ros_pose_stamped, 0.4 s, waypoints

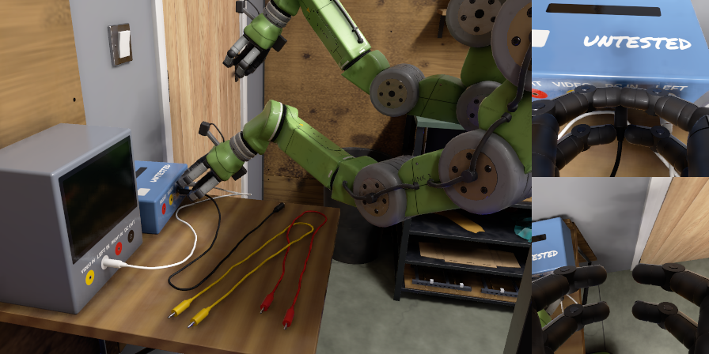R 577 -338 1130, 60 -8 -79, -14 -99 -1, 19, tips 18 -18 130, 18 18 131, -18 18 131, -18 -18 131. L 640 -137 911, 79 5 -62, 6 -100 0, 0, tips 18 5 131, 18 -5 131, -18 -11 130, -18 12 131. Base. Camera 288 749 1324, 18 -91 -38, -98 -20 1
right_pose: {position: {x: 0.5768, y: -0.3379, z: 1.1304}, orientation: {x: 0.945, y: -0.069, z: 0.320, w: 0.020}}
right_gripper: {position: 0.0194}
right_thumb: {thumb_x: 0.0182, thumb_y: -0.0179, thumb_z: 0.1301}
right_index: {index_x: 0.0184, index_y: 0.0175, index_z: 0.1305}
right_middle: {middle_x: -0.0184, middle_y: 0.0176, middle_z: 0.1310}
right_ring: {ring_x: -0.0184, ring_y: -0.0178, ring_z: 0.1310}
left_pose: {position: {x: 0.6404, y: -0.1371, z: 0.9105}, orientation: {x: -0.898, y: -0.029, z: -0.438, w: 0.013}}
left_gripper: {position: 0.0000}
left_thumb: {thumb_x: 0.0184, thumb_y: 0.0047, thumb_z: 0.1307}
left_index: {index_x: 0.0184, index_y: -0.0047, index_z: 0.1314}
left_middle: {middle_x: -0.0184, middle_y: -0.0108, middle_z: 0.1303}
left_ring: {ring_x: -0.0184, ring_y: 0.0120, ring_z: 0.1307}
base: {forward: 0.0000, left: 0.0000, turn_left: 0.000}

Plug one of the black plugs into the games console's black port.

right_pose: {position: {x: 0.5772, y: -0.3380, z: 1.1301}, orientation: {x: 0.945, y: -0.069, z: 0.319, w: 0.020}}
right_gripper: {position: 0.0190}
right_index: {index_x: 0.0184, index_y: 0.0170, index_z: 0.1304}
right_middle: {middle_x: -0.0184, middle_y: 0.0182, middle_z: 0.1304}
right_ring: {ring_x: -0.0184, ring_y: -0.0185, ring_z: 0.1305}
left_pose: {position: {x: 0.6536, y: -0.1358, z: 0.9120}, orientation: {x: -0.898, y: -0.030, z: -0.440, w: 0.013}}
left_thumb: {thumb_x: 0.0184, thumb_y: -0.0109, thumb_z: 0.1184}
left_index: {index_x: 0.0184, index_y: 0.0195, index_z: 0.1116}
left_middle: {middle_x: -0.0184, middle_y: 0.0114, middle_z: 0.1144}
left_ring: {ring_x: -0.0184, ring_y: -0.0111, ring_z: 0.1144}
